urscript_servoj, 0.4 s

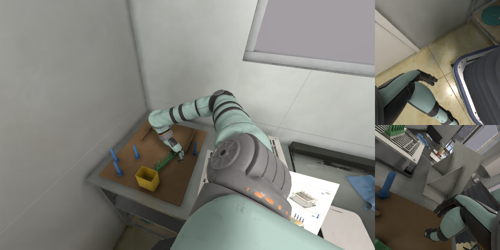R joints 41 74 -66 86 140 -116 -112, 309 -431 908, 0 0 -100, -98 21 0, 38, tips 13 14 105, 17 65 106, 3 65 105. L joints -11 12 -7 46 43 -45 21, 86 275 537, -56 -40 -73, -67 -29 68, 81, tips 13 10 103, 18 -89 104, 3 -90 105. Torso joints 356. Base. Head -59 40. Camera 50 -74 1496, 38 -65 -66, -86 -52 3
servoj([0.7230, 1.2926, -1.1444, 1.5067, 2.4472, -2.0166, -1.9537]) # right
rq_move(135) # right
set_thumb([0.013, 0.014, 0.105]) # right
set_index([0.017, 0.065, 0.106]) # right
set_middle([0.003, 0.065, 0.105]) # right
servoj([-0.1875, 0.2038, -0.1244, 0.8091, 0.7420, -0.7837, 0.3679]) # left
rq_move(0) # left
set_thumb([0.013, 0.010, 0.103]) # left
set_index([0.018, -0.089, 0.104]) # left
set_middle([0.003, -0.090, 0.105]) # left
set_torso([0.356])
set_base([0.000, 0.000, 0.0000])
set_head([-1.0269, 0.7029])

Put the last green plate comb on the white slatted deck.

servoj([0.7644, 1.2026, -1.1471, 1.3520, 2.4565, -2.0465, -1.9627]) # right
set_thumb([0.013, 0.014, 0.104]) # right
set_middle([0.003, 0.066, 0.105]) # right
set_base([0.000, 0.000, 0.0001])
set_head([-1.0248, 0.7023])
